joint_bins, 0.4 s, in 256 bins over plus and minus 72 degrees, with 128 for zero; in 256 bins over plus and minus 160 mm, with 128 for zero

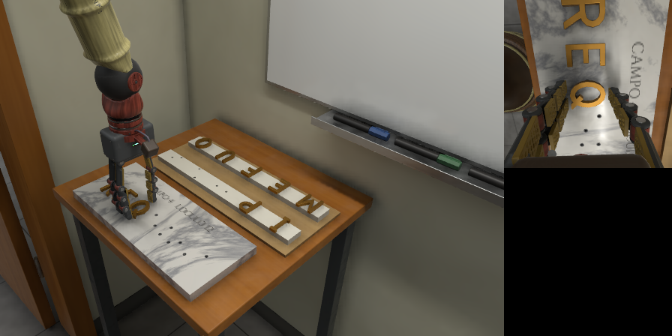R joints 2 37 32 94 -1 17 -76, 552 -21 47, -1 0 -100, 96 -27 -1, 57. Torso joints 318. Camera 16 -576 633, 73 38 -56, 48 -88 2

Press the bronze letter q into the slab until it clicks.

128 127 128 128 128 129 128 110 128
